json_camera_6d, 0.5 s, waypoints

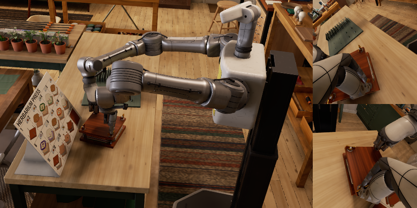R -301 28 1774, -16 67 72, 40 71 -58, 2, tips 16 37 134, 17 64 136, 7 47 80, -11 43 71. L -204 125 1636, -6 94 32, -2 32 -95, 0, tips 17 -43 133, 17 -61 135, 7 -49 68, -11 -47 60. Base. Camera 1107, 6 -83 -55
{"right": {"position": [-0.301, 0.028, 1.774], "rotation": [0.904, -0.191, 0.383, 0.395, 0.713, -0.579], "gripper": 0.002, "thumb": [0.016, 0.037, 0.134], "index": [0.017, 0.064, 0.136], "middle": [0.007, 0.047, 0.080], "ring": [-0.011, 0.043, 0.071]}, "left": {"position": [-0.204, 0.125, 1.636], "rotation": [0.998, 0.066, -0.004, -0.025, 0.323, -0.946], "gripper": 0.000, "thumb": [0.017, -0.043, 0.133], "index": [0.017, -0.061, 0.135], "middle": [0.007, -0.049, 0.068], "ring": [-0.011, -0.047, 0.060]}, "base": [0.000, 0.000, 0.000]}

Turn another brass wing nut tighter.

{"right": {"position": [-0.300, 0.028, 1.775], "rotation": [0.964, -0.098, 0.247, 0.236, 0.742, -0.627], "gripper": 0.000, "thumb": [0.018, 0.050, 0.130], "index": [0.019, 0.049, 0.131], "middle": [0.007, 0.047, 0.080], "ring": [-0.011, 0.043, 0.072]}, "left": {"position": [-0.203, 0.127, 1.637], "rotation": [0.979, 0.154, -0.137, -0.179, 0.307, -0.935], "gripper": 0.000, "thumb": [0.015, -0.051, 0.129], "index": [0.020, -0.047, 0.128], "middle": [0.007, -0.048, 0.069], "ring": [-0.011, -0.047, 0.060]}, "base": [0.000, 0.000, 0.000]}
